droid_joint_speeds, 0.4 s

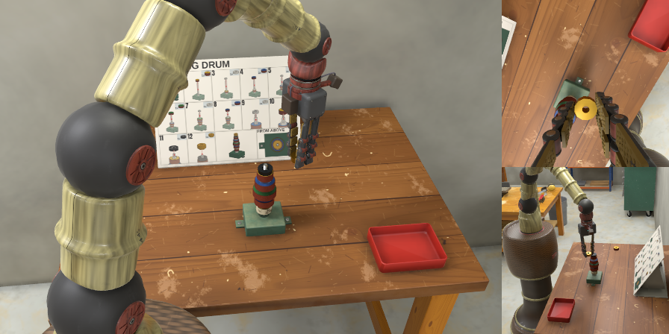R joints 24 18 25 85 1 53 -156, 584 -248 1040, 0 1 -100, -75 -66 -1, 31. Torso joints 256. Camera -368 -258 1783, 76 10 -64, 13 -99 1

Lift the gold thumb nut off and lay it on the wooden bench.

[0.18, 0.30, 0.06, -0.18, -0.01, -0.16, 0.51, 0.84, 0.000]
